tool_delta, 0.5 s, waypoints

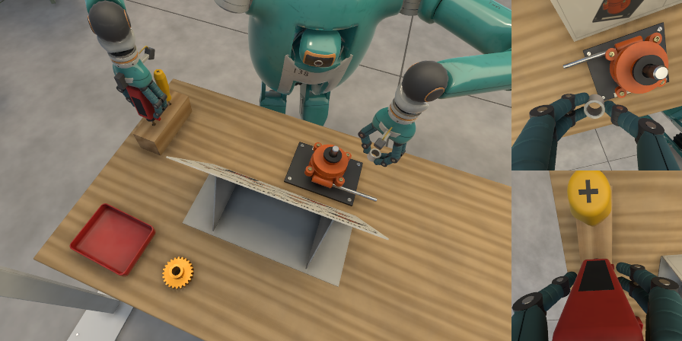R -272 581 524, 0 100 -1, 92 -1 -38, 55, tips 0 -37 146, 12 36 147, -12 36 147. L 316 593 395, 0 100 0, -74 0 68, 19, tips 0 17 145, 12 -19 146, -12 -19 146. Base. Camera 727, 3 87 50, 100 -3 0

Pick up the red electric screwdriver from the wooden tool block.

R500500501499500498483t500509500i500491500m500491500 L451422562500500500485t500490496i500508497m500507497 B500500500
